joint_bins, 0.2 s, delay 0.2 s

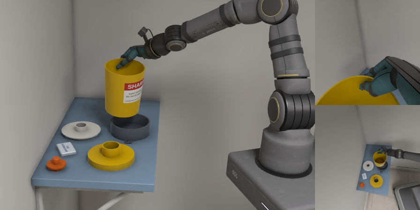R joints 99 21 46 106 114 -3 -64, 396 -453 208, 78 -6 -63, -11 -99 -5, 0, tips 12 34 104, 18 40 105, 4 45 105. Torso joints 490. Base. Camera 748 865 652, -32 -86 -39, -94 33 4

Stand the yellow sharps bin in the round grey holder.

150 156 159 124 129 117 95 0 128 128 128 128 128 128 128 128 128 128 128 128 128
